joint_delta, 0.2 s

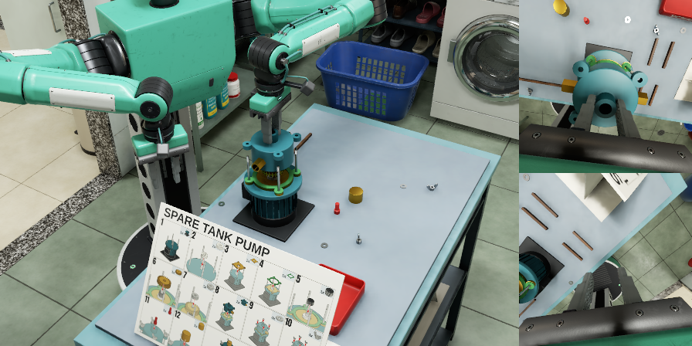R joints 130 50 -122 112 -67 82 64, 520 -264 259, -1 -1 -100, -17 -98 1, 38. L joints 108 21 -92 100 106 -91 -77, 529 18 269, 1 0 -100, 41 -91 0, 31. Torso joints 630. Base. Camera 1564 -676 1123, -67 42 -61, 56 83 -4

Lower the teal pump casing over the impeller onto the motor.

R499500499501499499501500 L487501485510485518505490 T501 B500500500
